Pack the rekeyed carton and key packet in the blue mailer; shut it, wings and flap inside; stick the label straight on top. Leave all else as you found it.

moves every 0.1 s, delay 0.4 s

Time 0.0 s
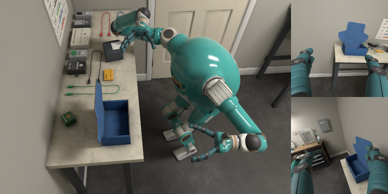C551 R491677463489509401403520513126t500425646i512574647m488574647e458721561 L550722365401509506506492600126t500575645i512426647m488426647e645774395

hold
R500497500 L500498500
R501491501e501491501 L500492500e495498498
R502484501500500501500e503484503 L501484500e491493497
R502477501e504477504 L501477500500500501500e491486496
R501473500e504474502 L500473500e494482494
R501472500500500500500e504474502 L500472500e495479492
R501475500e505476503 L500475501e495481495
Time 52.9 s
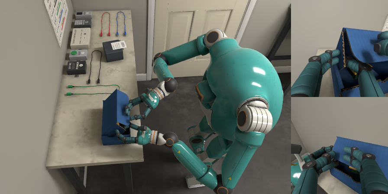C551 R483722401421522443441499581017t500482645i512517647m488516647e524736503 L469736385402503520519497598000t500509645i512493646m488492646e584761333

Rm500502500
hold
hold
hold
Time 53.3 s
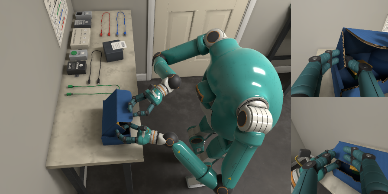C551 R486717401421522443441499581018t500482645i512517647m488518648e522734502 L469736385402503520519497598000t500509645i512493646m488492646e584761333

Rm500501499 Lt500493497i500504499m500504499
Lt500499500i500501500m500501500
Rm500500499 Lt500502500i500498500m500498500
Lt500503500i500497500m500497500
Rm500499500 Lt500503499i500496500m500496500
Lt500506500i500493500m500493500
Li500493500
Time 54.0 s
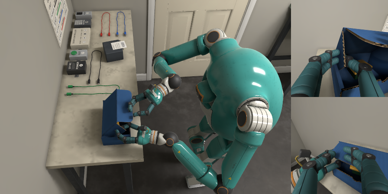C551 R486717401421522443441499581019t500482645i512517647m488519646e522734502 L469736385402503519519497598000t500510646i512493646m488492646e584761333

Rm500499501 Lt500504500
Lt500502500
hold
Rm500499500 L501500500t500501500
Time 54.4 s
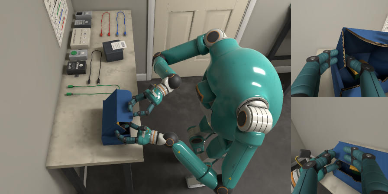C551 R486717401421522443441499581018t500482645i512517647m488518646e522734502 L469736385402503520520497598012t500516645i512486646m488486646e584761333

Rm500499500 L502500499
L506499499501502498500
L514498498502505495500
Rm500499499 L518498495503508491500t500509500i500491500m500491500
R500500499 L518498491504510488500t500517500i500483500m500482500
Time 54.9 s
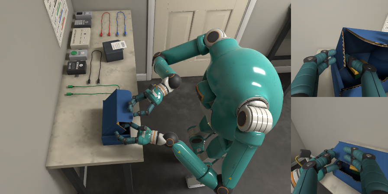C551 R486717401421522443441499581018t500482645i512517647m488517647e522734502 L470736385402503520520497598017t500518645i512483646m488484646e585761333

L511497488505512486500t500524500i500475500m500475500
L503497485505514485500t500521500i500478500m500478500
L497497481505514485500
L495498481505514485500
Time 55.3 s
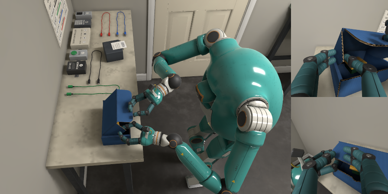C551 R486717401421522443441499581018t500482645i512517647m488517647e522734502 L476736383405511528527491596025t500522645i512480646m488480646e586752320

L495498485505511487500
L495498489503507491500
Rm500500501 L495500495502505494500
L495500498501504495500
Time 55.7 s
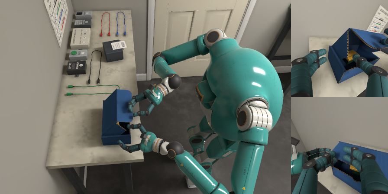C551 R486717401421522443441499581018t500482645i512517647m488516646e522734502 L477734377416527547541477588071t500545645i512456647m488456646e583723301

L495500496501503496500
L495500495501503496500
Rm500501500 L494500495501504495500
L486499495502505493500
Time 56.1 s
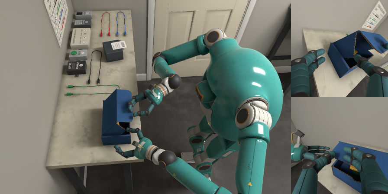C551 R486717401421522443441499581017t500482645i512517647m488516646e522734502 L475734373425534556546467582074t500546645i512455646m488455646e579705298

L476500495504509489500
Rm500501500 L469500496505512487500
Rm500501500 L466499496506513486500
L467498496505512486500
